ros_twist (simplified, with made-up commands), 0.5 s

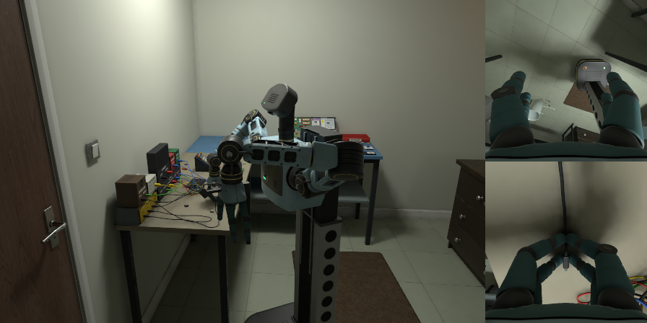R 229 -511 814, 1 1 -100, 95 -32 0, 0, tips 18 -7 129, 19 7 129, -19 11 130, -19 -11 130. L 414 358 1130, 0 0 -100, -1 -100 0, 112, tips 19 66 131, 19 -66 131, -19 -66 131, -19 66 131. Base. Camera 678 1172 1600, -32 -89 -31, -94 35 -1

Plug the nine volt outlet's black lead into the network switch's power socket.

right_twist: {linear: {x: 0.000, y: 0.004, z: 0.039}, angular: {x: 0.00, y: 0.00, z: 0.00}}
right_gripper: {position: 0.000}
right_thumb: {thumb_x: 0.000, thumb_y: 0.041, thumb_z: -0.034}
right_index: {index_x: 0.000, index_y: -0.053, index_z: -0.054}
right_middle: {middle_x: 0.000, middle_y: -0.054, middle_z: -0.057}
right_ring: {ring_x: 0.000, ring_y: 0.055, ring_z: -0.058}
left_twist: {linear: {x: 0.000, y: 0.000, z: 0.000}, angular: {x: 0.00, y: 0.00, z: 0.00}}
left_gripper: {position: 0.112}
left_thumb: {thumb_x: 0.000, thumb_y: 0.000, thumb_z: 0.000}
left_index: {index_x: 0.000, index_y: 0.000, index_z: 0.000}
left_middle: {middle_x: 0.000, middle_y: 0.000, middle_z: 0.000}
left_ring: {ring_x: 0.000, ring_y: 0.000, ring_z: 0.000}
cmd_vel: {linear: {x: 0.000, y: 0.000}, angular: {z: 0.000}}
